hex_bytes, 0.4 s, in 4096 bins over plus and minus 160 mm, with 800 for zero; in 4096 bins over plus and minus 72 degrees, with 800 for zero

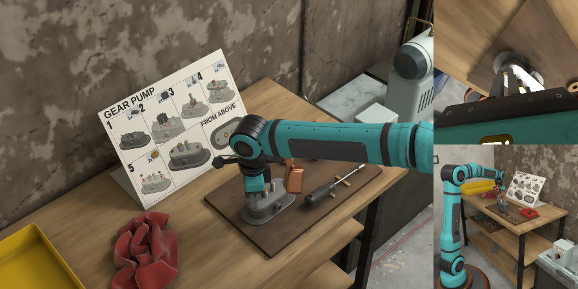R 20 1112 959, 0 100 0, -7 0 100, 9. Camera 1190, -5 69 73, 100 7 0

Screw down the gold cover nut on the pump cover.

8008018008047FE7F8C77
